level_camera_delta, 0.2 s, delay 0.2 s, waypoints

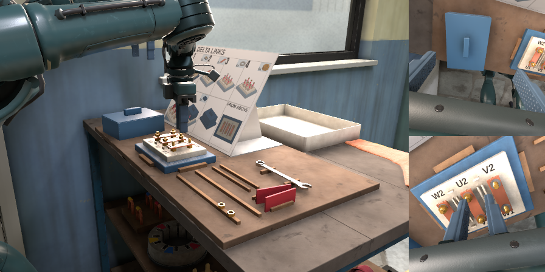R -58 256 871, 0 100 0, 30 0 -95, 23. L -190 90 1098, 0 100 0, 53 0 -85, 110. Base. Camera 355, 0 31 95, 100 0 0

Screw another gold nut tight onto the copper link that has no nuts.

R526497423500467500500 L501500499 B500500500
